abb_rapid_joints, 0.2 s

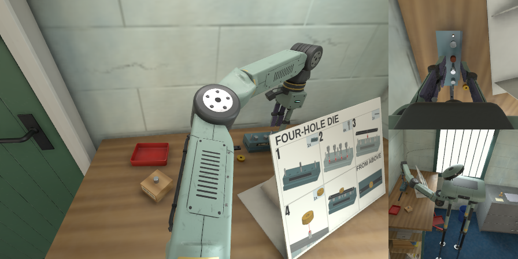R joints 1 114 96 56 67 99 -155, 774 -318 989, 0 0 -100, -99 -13 0, 32. Torso joints 608. Base. Camera 243 1 1353, 81 1 -59, 1 -100 0
MoveAbsJ [0.5,113.8,95.9,56.4,66.9,98.6,-154.9], vmax, fine, tool0;
g_MoveTo 31.8;
Set_torso [607.9];
Set_base [0.0,0.0,0.0];

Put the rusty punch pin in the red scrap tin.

MoveAbsJ [-0.2,112.8,96.2,58.3,67.3,97.0,-155.7], vmax, fine, tool0;
g_MoveTo 27.9;
